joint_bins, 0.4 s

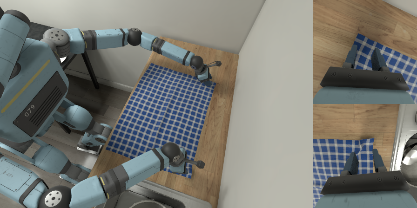R joints 91 8 -104 59 -100 61 -134, 811 -27 76, 42 7 -91, 17 -99 0, 40. L joints 69 47 -70 60 60 -54 27, 831 542 43, 59 11 -80, 18 -98 0, 40. Torso joints 298. Camera 749 -289 944, -16 52 -84, 95 32 2

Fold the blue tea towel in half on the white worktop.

128 128 128 128 128 128 128 108 128 128 128 128 128 128 127 110 128
